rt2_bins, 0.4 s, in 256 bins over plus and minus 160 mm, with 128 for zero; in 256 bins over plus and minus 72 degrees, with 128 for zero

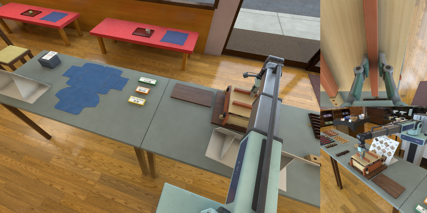R 851 -139 152, -2 0 -100, 100 -2 -2, 18. Base. Camera 26 195 886, 57 20 -79, 33 -94 0

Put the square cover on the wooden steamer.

0 128 129 120 128 127 129 254 128 128 128
